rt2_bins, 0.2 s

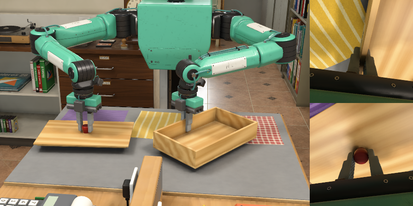R 671 -264 69, -1 -1 -100, 19 98 -1, 27. L 610 85 62, -1 -1 -100, 64 77 -1, 8. Base. Camera 2014 151 711, -92 -12 -37, -12 99 0

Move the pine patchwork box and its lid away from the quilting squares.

0 144 127 127 129 129 126 255 137 127 128 128 128 96 255 128 128 128
